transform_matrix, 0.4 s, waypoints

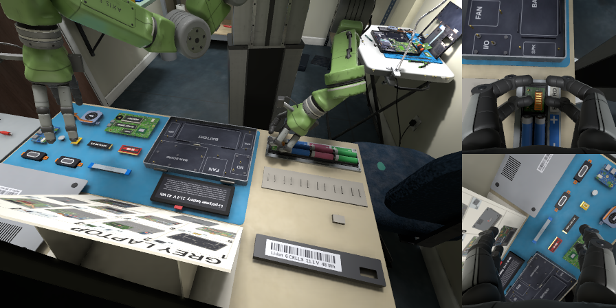R 333 -518 1027, 17 -21 -96, -94 -34 -9, 126, tips 18 -74 147, 18 74 147, -18 74 147, -18 -74 147. L 263 -14 854, -13 -50 -86, -97 25 0, 18, tips 18 17 131, 18 -17 131, -18 -17 131, -18 18 130. Base. Camera 720 -175 1337, -64 4 -76, 5 100 1
right matrix: 0.309 -0.936 0.170 0.333 -0.916 -0.341 -0.213 -0.518 0.257 -0.090 -0.962 1.027; gripper: 0.126; thumb: 0.018 -0.074 0.147; index: 0.018 0.074 0.147; middle: -0.018 0.074 0.147; ring: -0.018 -0.074 0.147
left matrix: -0.219 -0.967 -0.129 0.263 -0.829 0.254 -0.499 -0.014 0.515 -0.002 -0.857 0.854; gripper: 0.018; thumb: 0.018 0.017 0.131; index: 0.018 -0.017 0.131; middle: -0.018 -0.017 0.131; ring: -0.018 0.018 0.130
base: 0.000 0.000 0.000

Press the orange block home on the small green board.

right matrix: 0.318 -0.932 0.173 0.333 -0.912 -0.351 -0.213 -0.518 0.259 -0.090 -0.962 1.027
left matrix: -0.230 -0.964 -0.137 0.263 -0.826 0.268 -0.497 -0.014 0.515 -0.001 -0.857 0.864; gripper: 0.005; thumb: 0.018 0.011 0.131; index: 0.018 -0.009 0.131; middle: -0.018 -0.009 0.131; ring: -0.018 0.010 0.130
